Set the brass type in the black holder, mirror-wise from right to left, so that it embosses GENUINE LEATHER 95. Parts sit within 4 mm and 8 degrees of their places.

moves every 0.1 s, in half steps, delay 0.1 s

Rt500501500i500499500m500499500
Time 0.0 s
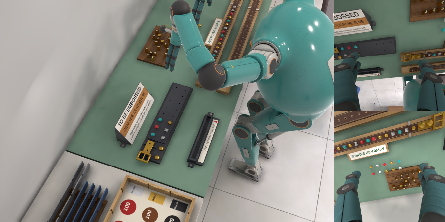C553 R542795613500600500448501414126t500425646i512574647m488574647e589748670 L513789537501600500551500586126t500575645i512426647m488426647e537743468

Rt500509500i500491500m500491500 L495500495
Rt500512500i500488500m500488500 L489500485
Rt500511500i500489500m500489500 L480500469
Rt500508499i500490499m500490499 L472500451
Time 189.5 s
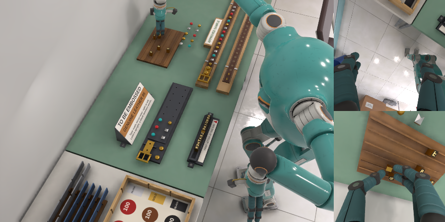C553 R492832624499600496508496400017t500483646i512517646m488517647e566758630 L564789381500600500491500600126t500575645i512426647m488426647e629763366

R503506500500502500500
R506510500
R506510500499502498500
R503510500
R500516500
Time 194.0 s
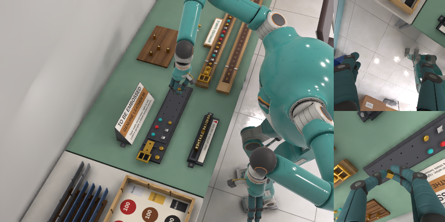C553 R517822513497600501418498443008t500487645i512510645m488513647e536743583 L564789381500600500491500600126t500575645i512426647m488426647e629763366

R526508373498536501500e479502380
R526510373497536500500e491502378
R529512373497532500500
R528512374498530501500
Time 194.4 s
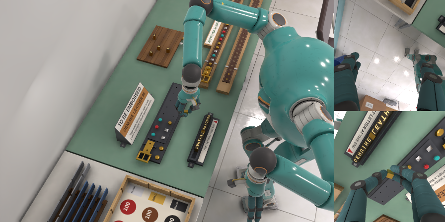C553 R522824489497600501407497464008t500487645i512510645m488513647e534743562 L564789381500600500491500600126t500575645i512426647m488426647e629763366

R528516374500528500500
R528516377500524500500e528526377
R523518399498518501500e530522401
R517516426498512501500e527520425
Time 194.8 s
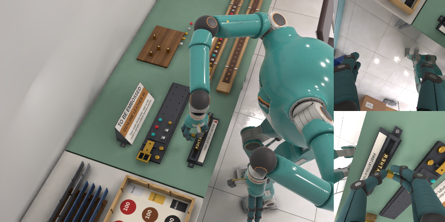C553 R529828459497600502401497484008t500487645i512510645m488513647e539750530 L564789381500600500491500600126t500575645i512426647m488426647e629763366

R510518457498508501500e517518456
R504520478498506501500
R501516492
R500508497
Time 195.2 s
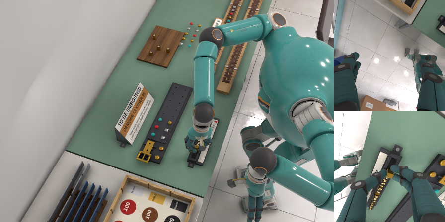C553 R530832453496600502401497489008t500487645i512510645m488513647e541753523 L564789381500600500491500600126t500575645i512426647m488426647e629763366

hold
hold
hold
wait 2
R497508500501500504500
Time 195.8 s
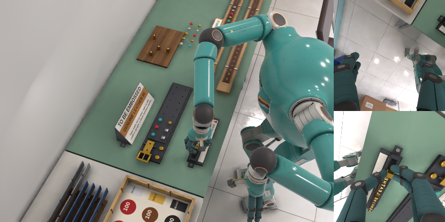C553 R530832453496600502401496489008t500487645i512510645m488513647e541753523 L564789381500600500491500600126t500575645i512426647m488426647e629763366

R497516500502498509500
R499518498
R500514500
R500514500
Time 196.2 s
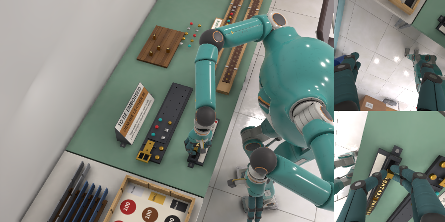C553 R530836453492600503401493488008t500487645i512510645m488513647e542754522 L564789381500600500491500600126t500575645i512426647m488426647e629763366

R500512500
R500508500
R500504503
hold
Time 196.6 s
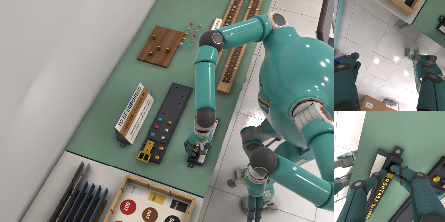C553 R530837453492600503401493488008t500487645i512510645m488513647e542755522 L564789381500600500491500600126t500575645i512426647m488426647e629763366

R501502504
hold
hold
R500500500
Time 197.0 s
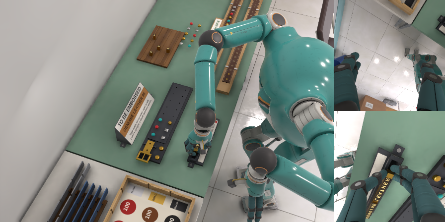C553 R530838454492600503401493488008t500487645i512510645m488513647e541755522 L564789381500600500491500600126t500575645i512426647m488426647e629763366

hold
Rt500502500m500496499
Rt500501500m500499500
R497500500t500499500i500501500m500501500
Rt500498500i500503500m500502500
Rt500497500m500503500
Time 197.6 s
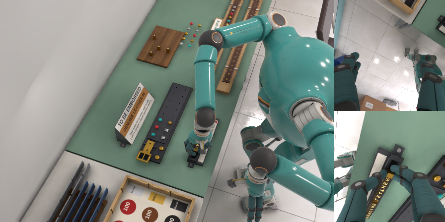C553 R529838453492600503401493488009t500486645i512511645m488514647e541755522 L564789381500600500491500600126t500575645i512426647m488426647e629763366

hold
hold
Rt500498500i500501500
hold
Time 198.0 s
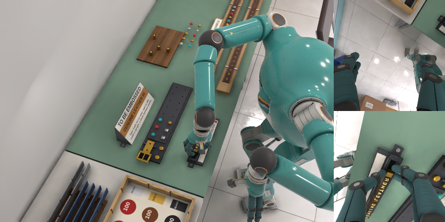C553 R529838454492600503401493488014t500484645i512513645m488517647e541755522 L564789381500600500491500600126t500575645i512426647m488426647e629763366

hold
R500498500i500501501
R500490500i500502501
R498480501i500502501
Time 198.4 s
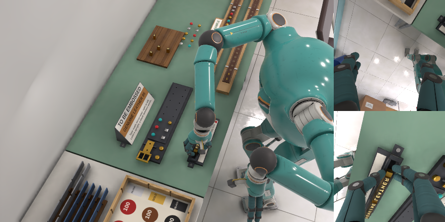C553 R529837454492600503401493488016t500483645i512514646m488517647e541755522 L564789381500600500491500600126t500575645i512426647m488426647e629763366

R500466506500498500500
R496456514500496500500i500502500
R487460543500492500500t500499500e487464546
R478472575500490500500i500501500e477462574
